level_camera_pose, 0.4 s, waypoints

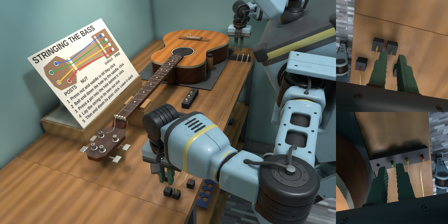R 335 612 1392, 3 100 4, 92 -1 -40, 15. L -50 613 521, -2 100 -1, -92 -1 40, 16. Base. Camera 676, -4 59 81, 100 8 0
R584653598503600504592499460015 L487653380498600499408499540016 B500500500

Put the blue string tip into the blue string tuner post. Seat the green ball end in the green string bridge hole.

R584660598 L487661380498600499408499540016
